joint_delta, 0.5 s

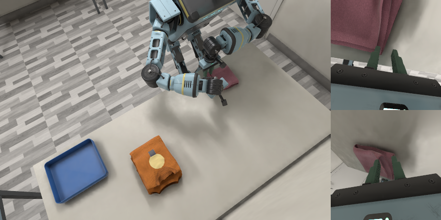R joints 108 48 -72 95 -70 85 43, 512 -184 56, -21 49 -84, -2 -87 -50, 28. L joints 118 -14 -85 85 80 -96 97, 391 -167 55, 7 -1 -100, -3 -100 1, 28. Torso joints 304. Base. Camera 861 -688 999, -39 18 -90, 54 84 -7

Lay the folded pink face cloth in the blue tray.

R578480474487486585549500 L525528537547524501478500 T501 B500500500
